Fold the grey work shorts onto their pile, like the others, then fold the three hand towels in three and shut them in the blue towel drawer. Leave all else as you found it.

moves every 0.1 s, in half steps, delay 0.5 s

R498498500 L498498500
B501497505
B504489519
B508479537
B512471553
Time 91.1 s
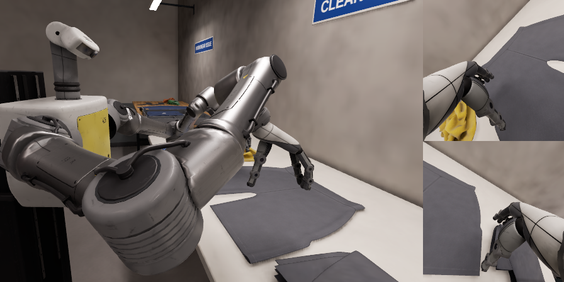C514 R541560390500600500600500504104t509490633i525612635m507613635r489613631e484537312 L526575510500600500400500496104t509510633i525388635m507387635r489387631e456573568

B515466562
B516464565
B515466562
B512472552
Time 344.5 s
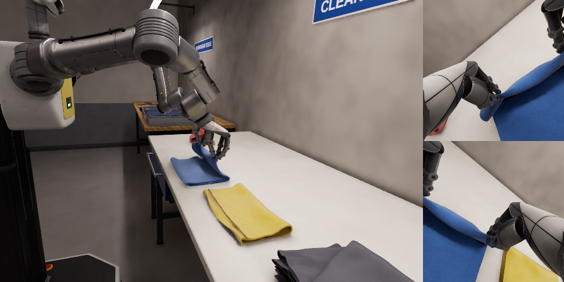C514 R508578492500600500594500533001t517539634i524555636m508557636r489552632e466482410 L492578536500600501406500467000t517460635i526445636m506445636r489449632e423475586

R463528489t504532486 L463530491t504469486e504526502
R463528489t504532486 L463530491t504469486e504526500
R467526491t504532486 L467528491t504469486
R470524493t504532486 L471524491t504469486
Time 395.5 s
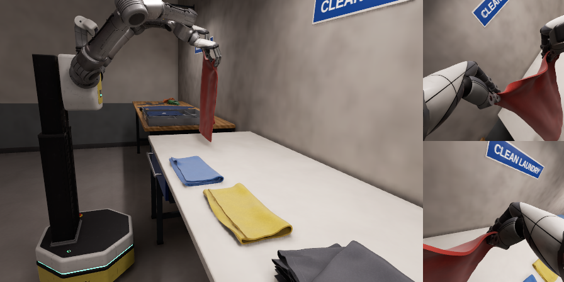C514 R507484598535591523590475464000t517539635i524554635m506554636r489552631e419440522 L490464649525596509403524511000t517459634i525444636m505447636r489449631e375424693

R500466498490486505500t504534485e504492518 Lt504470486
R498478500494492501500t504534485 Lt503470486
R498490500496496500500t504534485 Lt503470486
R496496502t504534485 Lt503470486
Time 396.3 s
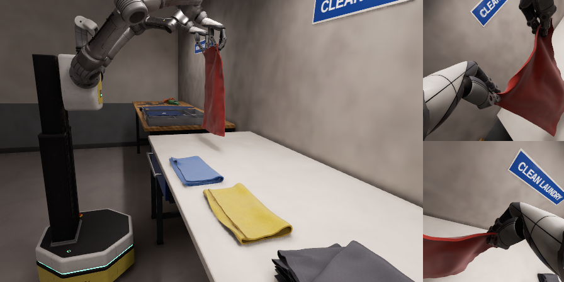C514 R510466593520598508598480498000t517540635i524553635m506554636r489552631e419438524 L491466647525596509403524511000t517459634i525444636m505447636r489449631e376425693

Rt504534485 Lt504470486
Rt504534485 Lt504470486
Rt504534485 Lt503470486
Rt504534485 Lt503470486
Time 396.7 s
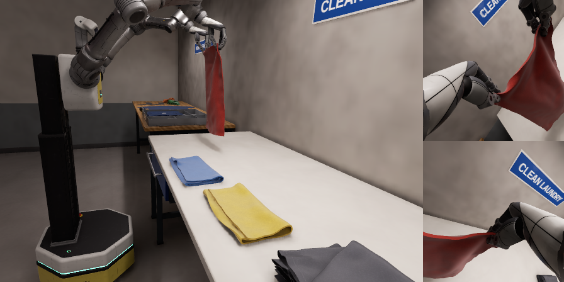C514 R510466593520598507598480499000t517540635i524553635m506554636r489552631e419438524 L490466647525596509403524511000t517459634i525444636m505447636r489449631e376425693

Rt504534485 Lt503470486
Rt504534485 Lt503470486
Rt504534485 Lt503470486
Rt504534485 Lt503470487
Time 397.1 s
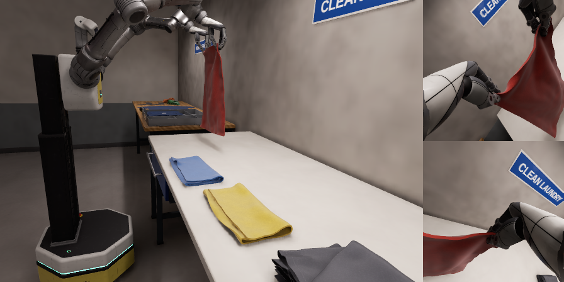C514 R509466593520598508598480499000t517540635i524553635m506554636r489552631e419438524 L490466647525596509403524511000t517459634i525444636m505447636r489449631e376425693

Rt504534485 Lt503470487
Rt504534485 Lt503470486
Rt504534485 Lt504470486
Rt504534485 Lt504470486
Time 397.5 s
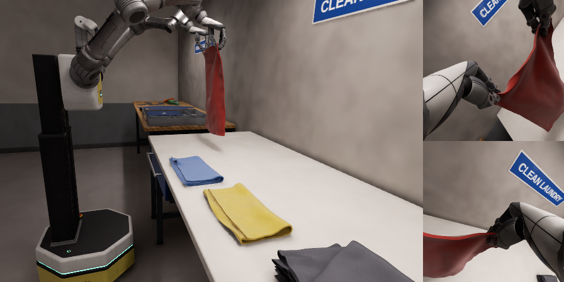C514 R510466593520598508598480499000t517540635i524553635m506554636r489552631e419438524 L490466647525596509403524511000t517459634i525444636m505447636r489449631e376425693

Rt504534485 Lt504470486
Rt504534485 Lt503470486
Rt504534485 Lt503470486
Rt504534485 Lt503470486
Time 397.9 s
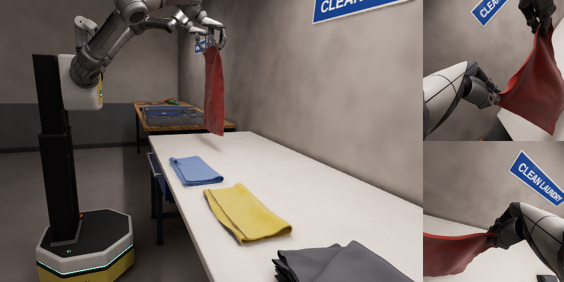C514 R510466593520598508598480499000t517540635i524553635m506554636r489552631e419438524 L490466647525596509403524511000t517459634i525444636m505447636r489449631e376425693

Rt504534485 Lt503470486
Rt504534485 Lt503470486
Rt504534485 Lt503470486
Rt504534485 Lt503470486
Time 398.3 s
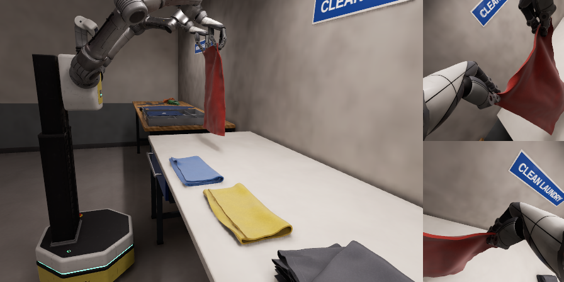C514 R509466593520598508598480499000t517540635i524553635m506554636r489552631e419438524 L490466647525596509403524511000t517459634i525444636m505447636r489449631e376425693

Rt504534485 Lt503470486
Rt504534485 Lt503470486
Rt504534485 Lt503470486
Rt504534485 Lt503470486
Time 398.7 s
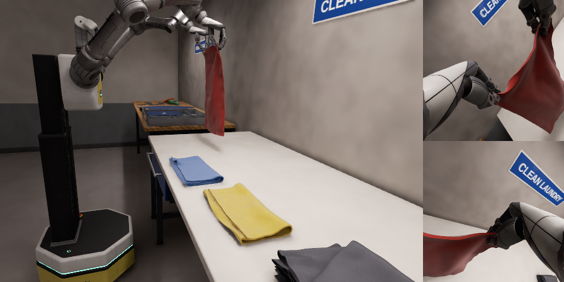C514 R509466593520598508598480499000t517540635i524553635m506554636r489552631e419438524 L490466647525596509403524511000t517459634i525444636m505447636r489449631e376425693

Rt504534485 Lt503470486
Rt504534485 Lt503470486
Rt504534485 Lt503470486
Rt504534485 Lt503470486
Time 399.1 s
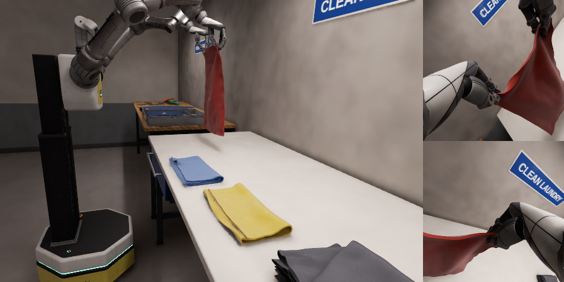C514 R509466593520598508598480499000t517540635i524553635m506554636r489552631e419438524 L490466647525596509403524511000t517459634i525444636m505447636r489449631e376425693

R494496503t504534485 L494498503t503470486 B500499500
R491496507t504534485 L491498507t503470486 B501497500
R491498509t504534485 L489498509t503470486e498498502 B502496500
R491498509t504534485 L489498509t503470486 B502495500
R489498511t504534485 L489500513t503470486 B502493500
R485496515t504534485 L484498517t503470487 B503491500
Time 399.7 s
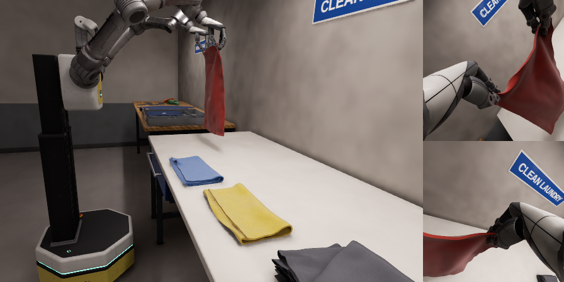C514 R509466593520598508598480499000t517540635i524553635m506554636r489552631e419438524 L490466647525596509403524511000t517459634i525444636m505447636r489449631e376425693

R482496516t504534485 L482498516t503470487 B504491500
R482498518t504534485 L482498518t503470486 B504490500
R480498522t504534485 L482498522t504470486 B504488500
R480498524t504534485 L480496522t504470486 B504487500
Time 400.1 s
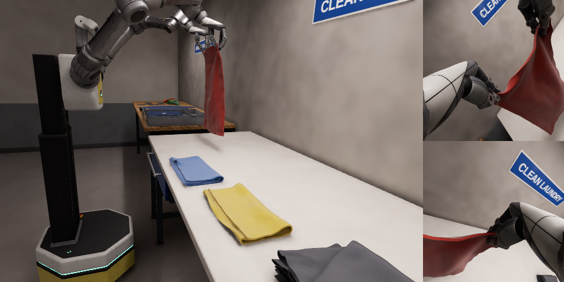C514 R510466593520598507598480499000t517540635i524553635m506554636r489552631e420438523 L490466647525596509403524511000t517459634i525444636m505447636r489449631e375424692

R478498522t504534485 L478496522t503470486 B505487500
R478498524t504534485 L478498524t503470486 B505486500
R476496526t504534485 L476500526t503470486e486498519 B505485500
R476498526500500502500t504534485 L475498528t503470486e484496519 B505484500
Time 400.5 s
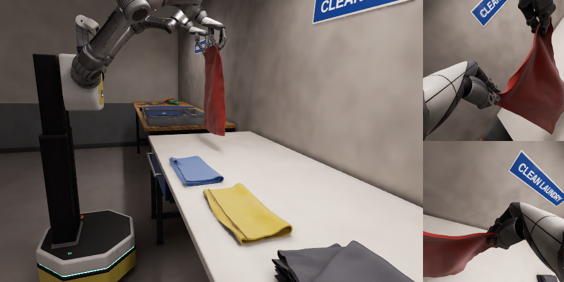C514 R509466593520598508598480499000t517540635i524553635m506554636r489552631e422437521 L490466648525596509404524511000t517459634i525444636m505447636r489449631e376423693

R476496526t504534485 L475496528t503470486e484498521 B506484500
R475498528t504534485 L475498528t503470486 B506484500
R475498530t504534485 L475500528500502502500t503470486 B506483500
R475498530t504534485 L475498530t503470486 B506483501
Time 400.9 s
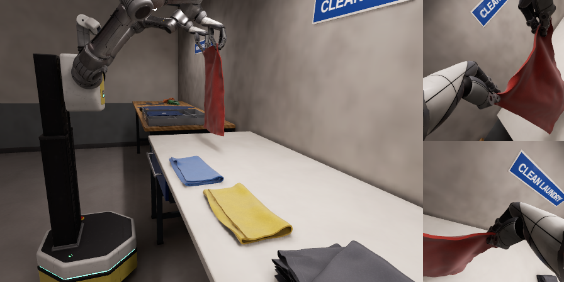C514 R509466593520598507598480499000t517540635i524553635m506554636r489552631e425436518 L490466647525596509404524511000t517459634i525444636m505447636r489449631e376422693

R475496528t504534485 L475496528t503470486 B506484501
R476498526t504534485 L476498526t503470486 B506484500
R473496528t504534485 L475498528t503470486 B505484500
R476496526t504534485 L476498526t503470486 B505485500
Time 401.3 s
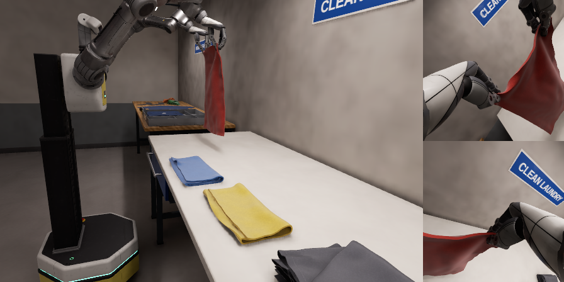C514 R509466593519598508598481499000t517540635i524553635m506554636r489552631e430434515 L490466647525596509404524511000t517459634i525444636m505447636r489449631e375421692

R476498524t504534485 L476498524t503470486e483498514 B505485500
R478498524t504534485 L478498524t503470486 B505486500
R480498522t504534485 L482498522t503470486 B505487500
R482498520t504534485 L482500520t503470486 B504488500
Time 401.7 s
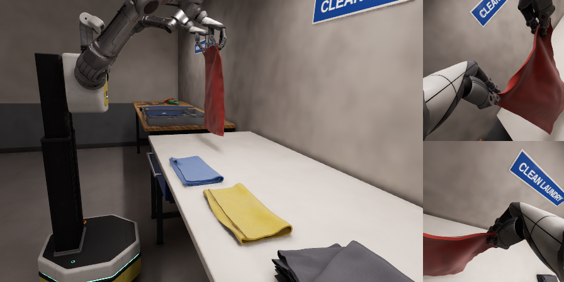C514 R509466593519598507598481499000t517540635i524553635m506554636r489552631e434432512 L490466647524597508403523512000t517459634i525444636m505447636r489449631e376421692

R484498519t504534485e498490518 L482500518t503470486 B504489500
R482498516t504534485 L482498516t503470486 B504490500
R483496514t504534485 L483496514t503470486 B503491500
R487498511t504534485 L487498513t503470486 B502493500
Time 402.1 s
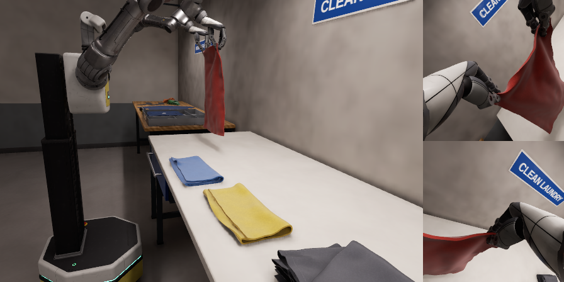C514 R509466593519598508598481499000t517540635i524553635m506554636r489552631e438431510 L490465647524597509403523512000t517459634i525444636m505447636r489449631e375421691

R489498509500502500500t504534485 L489498509t503470486 B502494500
R491498509t504534485 L491498507t503470486 B502495500
R493498507t504534485 L493498507t503470486 B501496500
Rt504534485 Lt503470486
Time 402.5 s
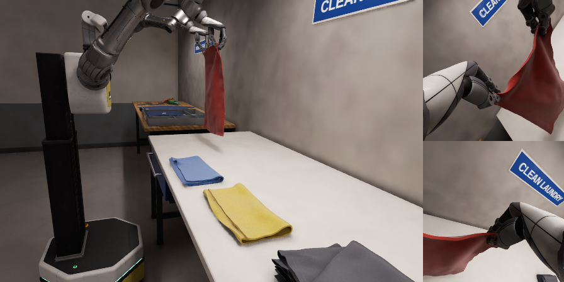C514 R509466593519598507598481499000t517540635i524553635m506554636r489552631e440428509 L490466647524597508403523512000t517459634i525444636m505447636r489449631e375421690

Rt504534485 Lt503470486
Rt504534485 Lt503470486
Rt504534485 Lt503470486
Rt504534485 Lt503470486
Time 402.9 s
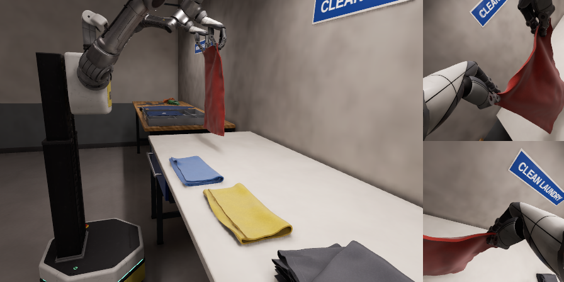C514 R509466593519598507598481498000t517540635i524553635m506554636r489552631e442428508 L490466647524597508403523512000t517459634i525444636m505447636r489449631e375421690

Rt504534485 Lt503470486
Rt504534485 Lt503470486
Rt504534485 Lt503470486
Rt504534485 Lt503470487
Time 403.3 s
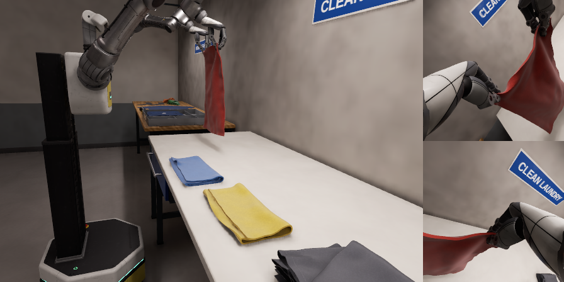C514 R509466593519598507598481498000t517540635i524553635m506554636r489552631e442428508 L490466647524597508403523512000t517459634i525444636m505447636r489449631e375421690

Rt504534485 Lt503470487
Rt504534485 Lt503470486
Rt504534485 Lt504470486
Rt504534485 Lt504470486
Rt504534485 Lt504470486
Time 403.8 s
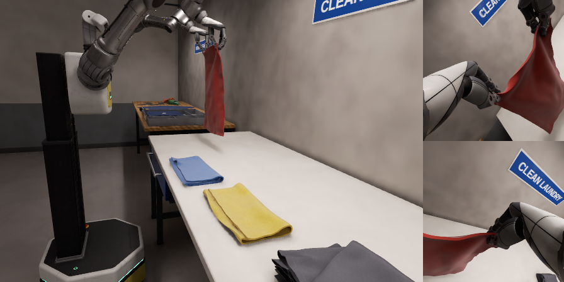C514 R509466593519598507598481498000t517540635i524553635m506554636r489552631e442428508 L490466647524597508403523512000t517459634i525444636m505447636r489449631e375421690

Rt504534485 Lt503470486
Rt504534485 Lt503470486
R498498500t504534485 L498498500t503470486
R508498503t504534485 L508498505t503470487
R521498508500500498500t504534485 L521500510500500498500t503470487
R547500516500500496500t504534485 L544500520500500496500t503470486
R568502524503500494500t504534485 L566502530500500496500t504470486
R584504528503500490500t504534485 L581504537503500494500t504470486e560524483
R588506528503500488500t504534485 L585506538503498492500t503470486e560526481
R578508525503500488500t504534485 L573506533503498492500t503470487e556530483
R564508522505500488500t504534485 L562508530503500492500t503470487e551532489
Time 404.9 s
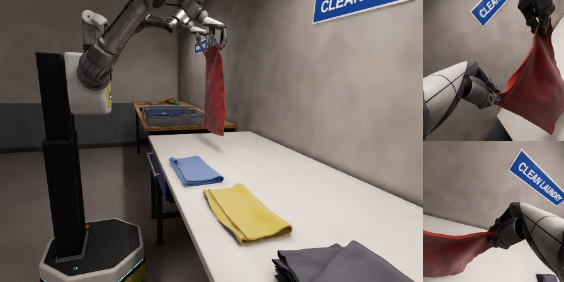C514 R511465593519598507598481498000t517540635i524553635m506554636r489552631e443428509 L492465648525597509404524512000t517459634i525443636m505447636r489449631e377422690

R551508517505500488500t504534485 L548510524503500490500t503470487e543528492
R541510512503500488500t504534485 L538512520503498490500t503470486e535524493
R527516508503498488500t504534485 L527516514503498490500t503470486e526520496
R516518505503498488500t504534485m500491495 L515518509503500492500t503470487
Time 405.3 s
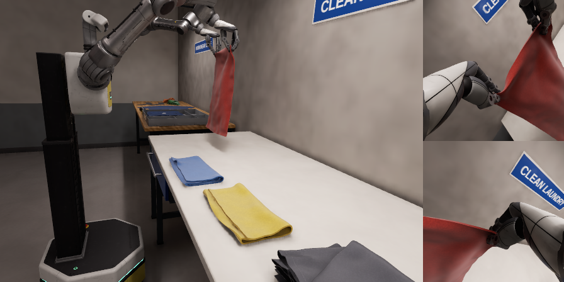C514 R529467599524597508597476498000t517540635i524554635m506554636r489552631e449432518 L509467655527596510404526512000t517459634i525443636m505447636r489449631e387427687

R502526500503500494500t504534485 L502526504500500496500t503470487
R490536495500500500500t504534485 L488538499500500502500t503470487
R479552490500500504500t504534485 L478552496498500504500t503470487
R471566489497500506500t504534485 L471566491497500506500t503470486e501512514
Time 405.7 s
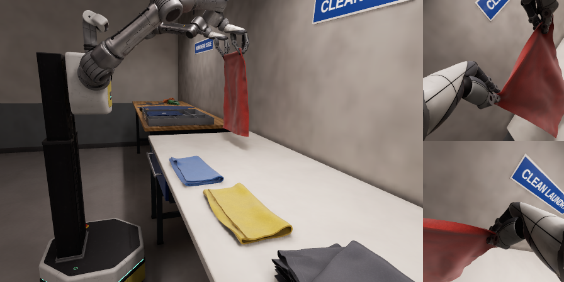C514 R541469604530595511595470497000t517540635i524554635m506554636r489552631e453436525 L521469660532594511405530512000t517459634i525443636m505447637r489449631e395432685

R467570489497500508500t504534485 L467570491497500508500t503470486i495521491e499512514
R467566487497500510500t504534485 L463568491497500508500t503470486e501514516
R465560487497500510500t504534485 L463562491497500510500t503470486
R463556489497500510500t504534485 L463558489497500510500t504470486
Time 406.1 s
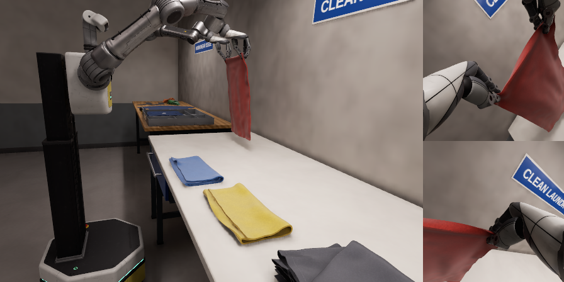C514 R543475604534593512594466498000t517540635i524554635m506554636r489552631e454438524 L523475661534593512406532512000t517459634i525443637m505446637r489449631e396434687

R463554487497500510500t504534485e504506496 L461556488497500510500t504470486
R461554484495500510500t504534485 L459556488497500510500t504470486
R459552486495500510500t504534485 L459554488497500510500t504470486
R457552486497500512500t504534485 L457552488497500510500t504470486
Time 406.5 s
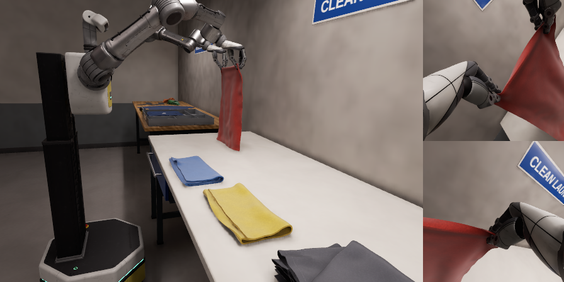C514 R537490602529595510596471498000t517540635i524554635m506554636r489552631e455440520 L517489659529595510405528511000t517459634i527444636m505446637r489449631e395436690

R457552484497500512500t504534485 L455552486495500512500t504470486e501510510
R455550482497502512500t504534485 L453552486495500512500t504470486e501508508
R451548482495502510500t504534485 L451550484497500510500t504470486e499510510
R449546483495500510500t504534485 L449548483497500510500t504470486
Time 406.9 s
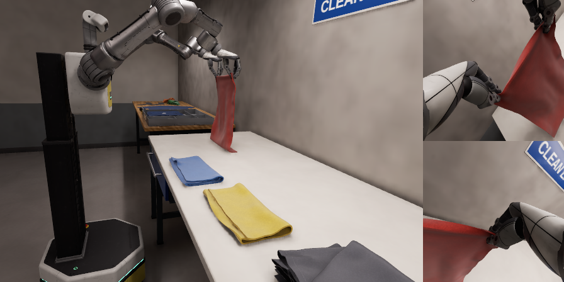C514 R530502599523597508597477499000t517540635i524554635m506554636r489552631e455440517 L509502657523597508403522510000t517459634i527445636m505447637r489449631e394438694

R453542484497500510500t504534485 L451542486497502510500t504470486
R459536484497500508500t504534485 L457536488497502508500t504470486
R469524489497500506500t504534485 L469526491497500506500t504470486
R479514492497500506500t504534485 L478516494t504470486
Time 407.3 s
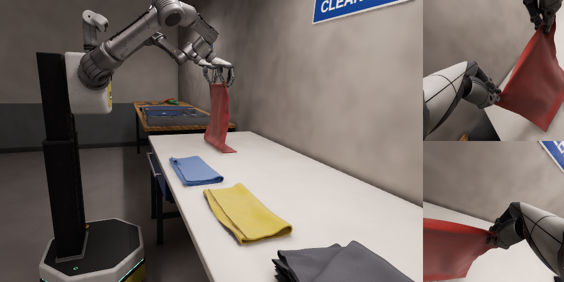C514 R521513596516598506599484499000t517540635i524553635m506554636r489552631e456442515 L500513654516599505402516509000t517459634i527445636m505447637r489449631e393440697

R488506495t504534485 L488506497500500504500t504470486
Rt504534485 Lt504470486
Rt504534485 Lt504470486
Rt504534485 L496498500t504470486
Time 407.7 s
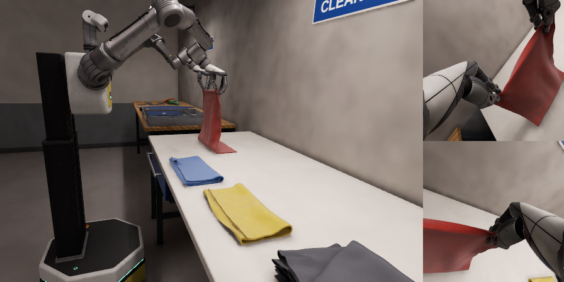C514 R511522593511599504599489499000t517540635i524553635m506554636r489552631e456443513 L491522650511599503401510510000t517459634i527445636m505447637r489449631e392443701

Rt504534485 Lt504470486
Rt504534485 Lt504469486
Rt504534485 Lt504469486
Rt504534485 Lt504469486
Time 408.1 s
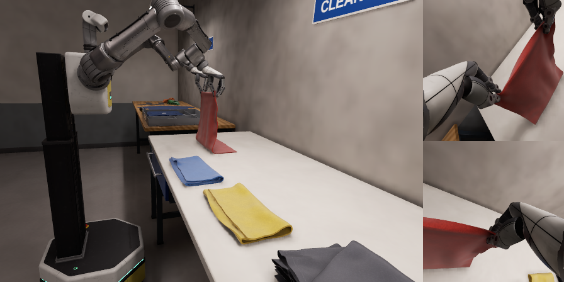C514 R509524592508600503600492499000t517540635i524553635m506554636r489552631e456443512 L488524649508600503401508509000t517459634i527445636m505447637r489449631e392443701

Rt504534485 L498498500t504469486
Rt504534485 Lt504469486
Rt504534485 Lt504469486
Rt504534485 Lt504469486
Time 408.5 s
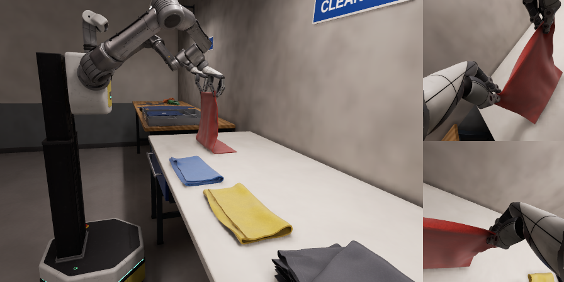C514 R509524592508600503600492499000t517540635i524553635m506554636r489552631e456443512 L488524649508600503401508509000t517459634i527445636m505447636r489449631e392443701

Rt504534485 Lt504469486
Rt504534485 Lt504469486
Rt504534485 Lt504469486
Rt504534485 Lt504469486
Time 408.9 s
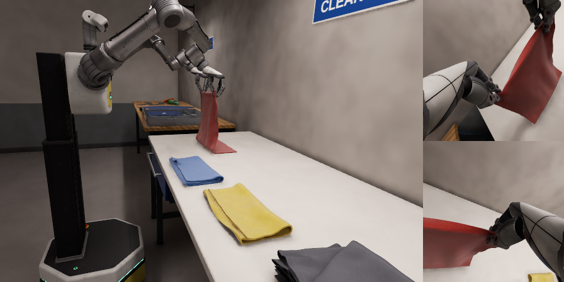C514 R509524592508600503600492499000t517540635i524553635m506554636r489552631e456443512 L488524649508600503401508509000t517459634i527445636m505447636r489449631e392443701

Rt504534485 Lt504469486
Rt504534485 Lt504469486
Rt504534485 Lt504469486
Rt504534485 Lt504469486
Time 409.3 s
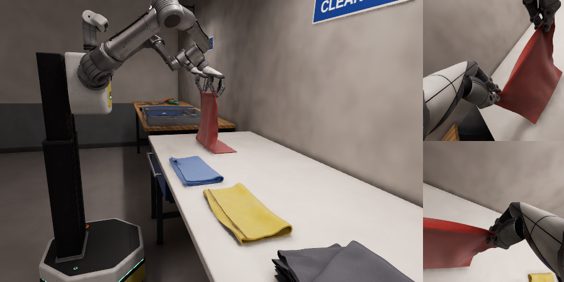C514 R509524592508600503600492499000t517540635i524553635m506554636r489552631e456443512 L488524649508600503401508509000t517459634i527445636m505447636r489449631e392443701

Rt504534485 Lt504469486
Rt504534485 Lt504469486
Rt504534485 Lt504469486
R502494500500500498500t504534485 L502494502502500498500t504469486
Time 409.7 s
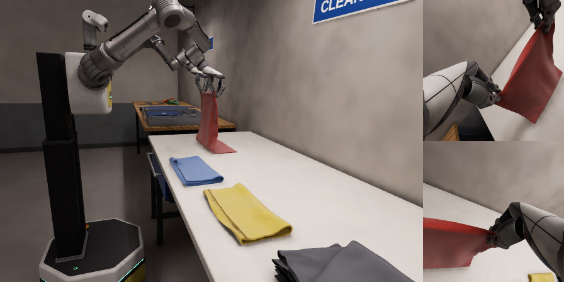C514 R509524592508600503600492499000t517540635i524553635m506554636r489552631e456443512 L488524649508600503401508509000t517459635i527445636m505447636r489449631e392443701

R508490503t504534485 L508490505t504469486
R516482505500500496500t504534485 L515482507500500496500t504469486
R523474508503500494500t504534485 L521476508501500494500t504469486
R529468511503500492500t504534485 L527470510503500492500t504469486
R533464511503500492500t504534485 L531464511505500492500t504469486e510490483
R533464511503500492500t504534485 L533462513503500492500t504469486e508488483
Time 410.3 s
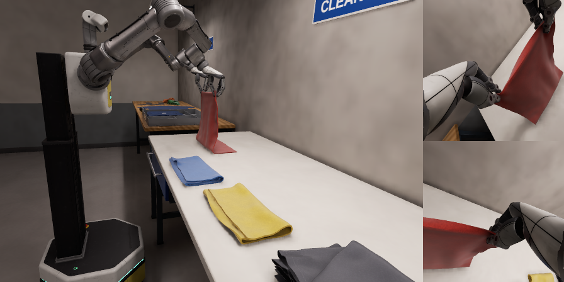C514 R509524592509600503600491499000t517540635i524553635m506554636r489552631e456443512 L489524650509600503401508509000t517459635i527445636m505447636r489449631e392443701

R533462511503500492500t504534485 L533462513503500492500t504469486
R533462511503500492500t504534485 L531462513503500492500t504469486
R533460511503500490500t504534485 L531460511503500490500t504469486
R531460509503500490500t504534485 L531460511503500490500t504469486
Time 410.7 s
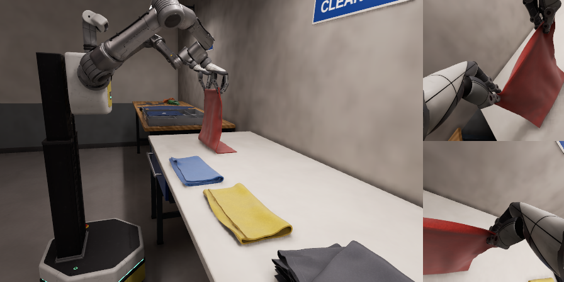C514 R515519594512599504599488499000t517540635i524553635m506554636r489552631e456443513 L494519651512599504401512509000t517459634i527445636m505447636r489449631e392443700

R529458511503500490500t504534485 L529460511505500492500t504469486
R529458511503500492500t504534485e500496518 L529458511505500492500t504469486
R529458511503500492500t504534485 L529458511503500490500t504469486
R529458509503500490500t504534485 L527460510503500492500t504470486
